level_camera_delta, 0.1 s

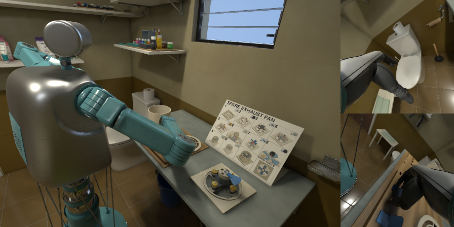R -73 600 836, 0 100 0, -59 0 81, 6, tips 18 31 107, 18 60 108, 6 43 74. L -540 470 1222, 0 100 0, -28 0 -96, 96, tips 15 12 123, 21 -106 124, 4 -106 125. Base. Camera 627, 2 42 91, 100 -4 0

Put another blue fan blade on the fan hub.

R500500500500500500494t501505497i501494496m500500497 L500500500
